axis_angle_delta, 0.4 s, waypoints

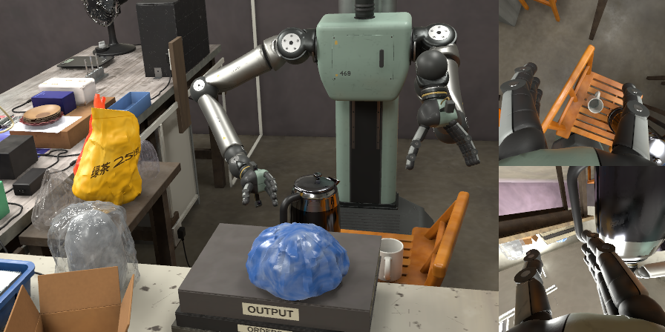R 576 -234 616, 82 58 0, -58 82 0, 67, tips 0 -78 144, 23 9 155, 0 7 155, -23 9 155. L 734 227 810, 48 13 -87, 26 -97 0, 126, tips 0 76 145, 23 -74 147, 0 -74 147, -23 -74 147. Camera 2164 140 1433, -88 -24 -40, -23 97 -7

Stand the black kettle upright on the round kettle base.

done
